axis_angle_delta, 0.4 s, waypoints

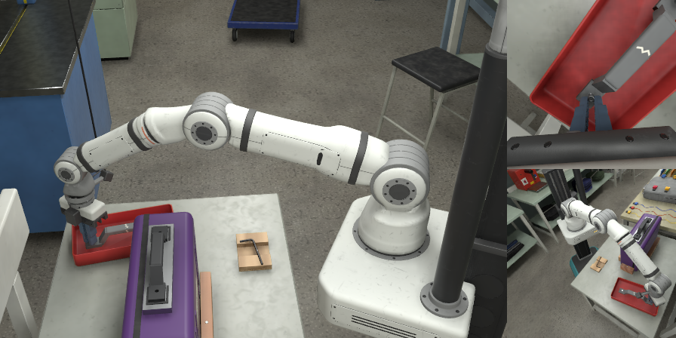R 776 140 751, -1 1 -100, -99 14 1, 8. Base. Camera -68 1035 1793, 32 -74 -59, -92 -39 -2

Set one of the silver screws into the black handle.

position: -1.6 1.1 6.6; rotation: 0.00 -0.02 1.00 6.1; gripper: 0.0
base: 0.0 0.0 0.0
